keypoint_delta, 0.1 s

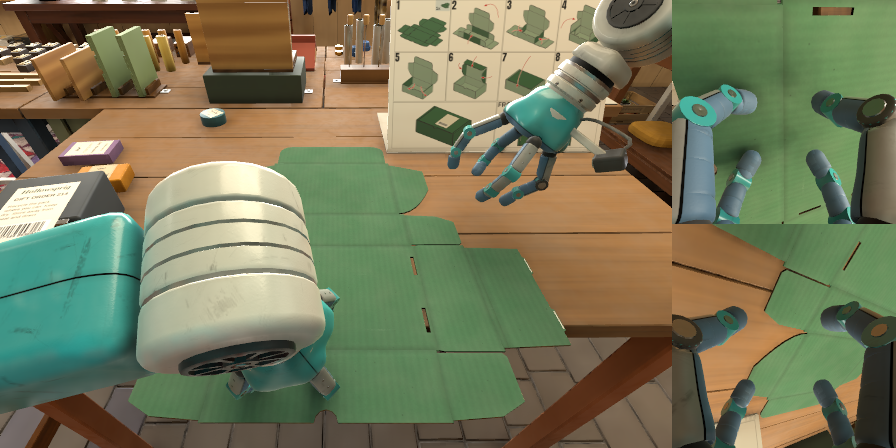R 198 253 372, -50 87 -2, -82 -46 34, 72, tips 0 -42 123, 42 0 123, 0 43 123, -43 0 123. L -45 307 161, -1 94 34, -70 -25 67, 57, tips 0 35 123, 34 0 123, 0 -35 124, -34 0 123. Base. Head 0 42. Camera 334, 0 67 74, 100 0 0

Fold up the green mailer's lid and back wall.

R517511506439475477481469517t500500500i500500500m500500500r499500500 L501519499503502497497499503t500500500i500500500m500500500r500500500 B500500500
